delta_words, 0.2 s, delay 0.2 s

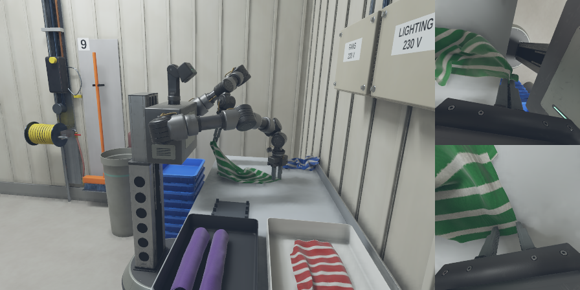R 329 544 1418, 0 100 0, 79 0 61, 36. L -6 346 1450, -26 97 3, -95 -26 14, 3. Base. Camera 558, 0 25 97, 100 -1 0

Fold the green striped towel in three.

R down 2 tipaway 0 close 2 L right 0 tipaway 0 close 3 B500500500
